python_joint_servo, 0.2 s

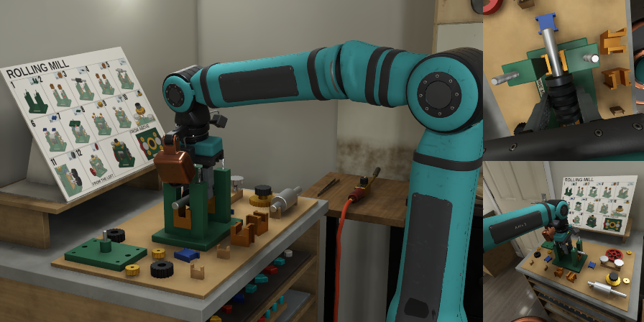R joints 18 -9 110 -7 78 -101, 531 -184 104, -1 -13 -99, -99 11 0, 39. Camera -54 1172 576, 33 -91 -27, -94 -34 0
arm.servo_j([0.319, -0.163, 1.919, -0.126, 1.357, -1.754])
arm.gripper.move(0.039)

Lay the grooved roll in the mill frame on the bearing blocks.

arm.servo_j([0.319, -0.163, 1.927, -0.127, 1.349, -1.753])
arm.gripper.move(0.000)
